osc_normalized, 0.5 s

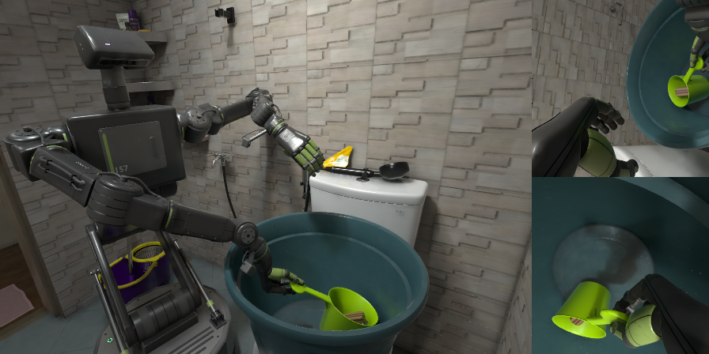R 509 231 618, 56 73 -40, -31 -27 -91, 6, tips 14 34 125, 21 53 126, 3 56 125, -13 51 123, -28 51 109. L 397 404 888, 28 51 -82, -92 40 -6, 56, tips 15 -12 125, 21 -82 126, 4 -82 126, -13 -82 122, -27 -84 110. Camera 939 -212 1153, -73 60 -33, 65 76 -5

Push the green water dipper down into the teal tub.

[0.000, 0.000, 0.000, 0.000, 0.000, 0.000, -0.32, -0.024, -0.143, -0.001, 0.008, 0.130, 0.019, -0.001, 0.130, 0.036, -0.021, 0.134, 0.034, -0.019, 0.130, 0.018, 0.000, 0.000, 0.000, 0.000, 0.000, 0.000, -0.15, 0.000, 0.000, 0.000, 0.000, 0.000, 0.000, 0.000, 0.000, 0.000, 0.000, 0.000, 0.000, 0.000, 0.000, 0.000]
